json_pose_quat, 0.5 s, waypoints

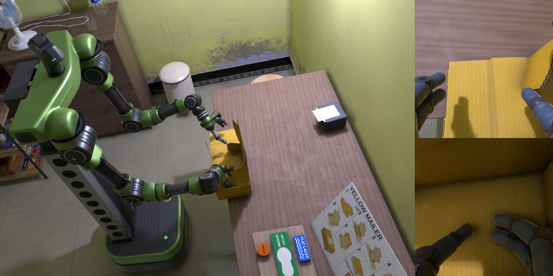R 605 -121 787, 43 26 -86, 16 -97 -21, 24, tips 0 -22 146, 12 21 147, -12 17 145. L 592 144 823, 57 -2 -82, -4 -100 0, 99, tips 0 58 145, 12 -57 147, -12 -57 146. Base. Camera 704 -1132 2339, -10 63 -77, 99 -4 -16
{"right": {"position": [0.605, -0.121, 0.787], "rotation": [0.120, -0.964, -0.053, -0.232], "gripper": 0.024, "thumb": [0.000, -0.022, 0.146], "index": [0.012, 0.021, 0.147], "middle": [-0.012, 0.017, 0.145]}, "left": {"position": [0.592, 0.144, 0.823], "rotation": [0.005, 0.953, -0.019, 0.301], "gripper": 0.099, "thumb": [0.000, 0.058, 0.145], "index": [0.012, -0.057, 0.147], "middle": [-0.012, -0.057, 0.146]}, "base": [0.000, 0.000, 0.000]}

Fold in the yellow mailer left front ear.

{"right": {"position": [0.605, -0.120, 0.774], "rotation": [0.124, -0.964, -0.052, -0.228], "gripper": 0.039, "thumb": [0.000, -0.022, 0.145], "index": [0.012, 0.022, 0.147], "middle": [-0.012, 0.047, 0.151]}, "left": {"position": [0.618, 0.078, 0.823], "rotation": [-0.005, 0.959, 0.017, 0.282], "thumb": [0.000, 0.059, 0.145], "index": [0.012, -0.058, 0.147]}, "base": [0.001, 0.000, 0.000]}
